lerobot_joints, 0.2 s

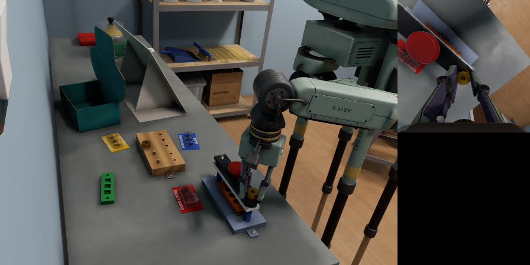R joints -98 101 76 115 74 98 -63, 560 267 113, 0 0 -100, -69 72 0, 25. Torso joints 568. Base. Camera 920 764 611, -34 -79 -51, -93 35 7
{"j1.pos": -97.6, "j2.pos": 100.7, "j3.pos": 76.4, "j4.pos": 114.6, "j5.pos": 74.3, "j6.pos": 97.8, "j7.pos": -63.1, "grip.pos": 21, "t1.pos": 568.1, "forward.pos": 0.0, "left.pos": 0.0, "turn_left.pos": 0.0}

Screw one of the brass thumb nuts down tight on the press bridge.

{"j1.pos": -98.0, "j2.pos": 100.4, "j3.pos": 76.2, "j4.pos": 115.2, "j5.pos": 74.6, "j6.pos": 97.5, "j7.pos": -37.2, "grip.pos": 0, "t1.pos": 568.3, "forward.pos": -0.1, "left.pos": 0.0, "turn_left.pos": 0.0}
